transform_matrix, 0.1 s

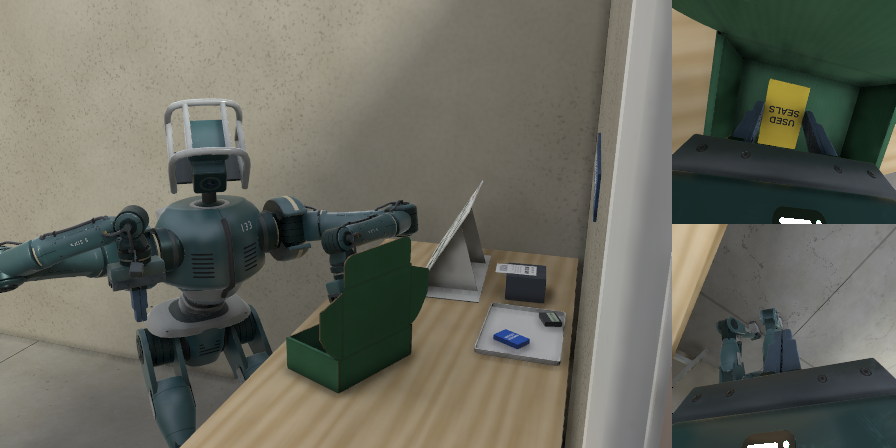R 301 -271 170, 1 0 -100, 0 -100 0, 0. L 441 205 83, 35 9 -93, 25 -97 0, 54. Base. Camera 1664 -602 768, -82 50 -28, 52 85 -1
right matrix: 1.000 -0.003 0.006 0.301 -0.003 -1.000 -0.002 -0.271 0.006 0.002 -1.000 0.170; gripper: 0.000
left matrix: 0.904 0.250 0.348 0.441 0.234 -0.968 0.088 0.205 0.359 0.002 -0.933 0.083; gripper: 0.054
base: 0.000 0.000 0.000

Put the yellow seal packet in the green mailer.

right matrix: 1.000 -0.003 0.006 0.301 -0.003 -1.000 -0.002 -0.271 0.006 0.002 -1.000 0.169; gripper: 0.005
left matrix: 0.903 0.249 0.350 0.441 0.233 -0.968 0.087 0.205 0.361 0.003 -0.933 0.047; gripper: 0.052
